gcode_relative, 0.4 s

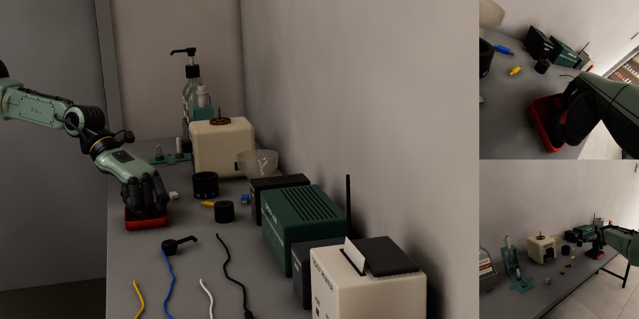R 277 -436 8, 6 -22 -97, 26 -94 22, 15, tips 23 33 129, 24 79 131, 8 54 76, -14 51 68. Camera -233 -1767 528, 47 84 -27, 86 -50 -6

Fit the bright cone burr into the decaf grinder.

G91 G1 X7.6 Y9.8 Z33.3 A-0.1 B-0.2 C3.0 S22.8
M100 (thumb) 0.0 -5.7 0.2
M100 (index) -1.1 7.4 -0.9
M100 (middle) 0.0 -1.5 7.6
M100 (ring) 0.0 -0.7 5.6
